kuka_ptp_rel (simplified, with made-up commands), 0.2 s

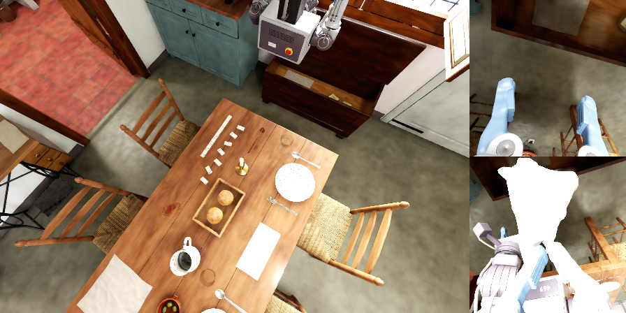R joints 166 -2 6 97 -15 -82 21, 346 -165 1088, -24 1 -97, -1 -100 0, 1. L joints 120 -10 72 109 59 -20 30, 251 -44 873, 0 0 -100, 0 -100 0, 72. Torso joints 417. Base. Camera -1061 -342 1927, 27 21 -94, 52 -85 -5

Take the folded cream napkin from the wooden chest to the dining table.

R: PTP_REL {A1 -0.01, A2 -0.03, A3 -0.09, A4 -0.08, A5 -0.28, A6 -0.06, A7 0.19}
R: GRIP(0.0)
L: PTP_REL {A1 0.00, A2 0.02, A3 0.05, A4 -0.04, A5 0.07, A6 -0.03, A7 -0.05}
